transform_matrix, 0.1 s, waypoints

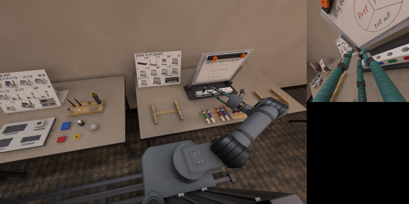R 507 -409 129, 88 48 -6, 48 -88 -2, 37. Base. Camera 14 156 733, 60 -11 -79, -17 -98 0
matrix: 0.064 0.479 0.875 0.507 0.009 -0.878 0.479 -0.409 0.998 -0.023 -0.061 0.129; gripper: 0.037
base: 0.000 0.000 0.000

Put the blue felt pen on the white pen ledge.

matrix: 0.313 0.412 0.855 0.480 0.067 -0.908 0.413 -0.420 0.947 -0.072 -0.312 0.119
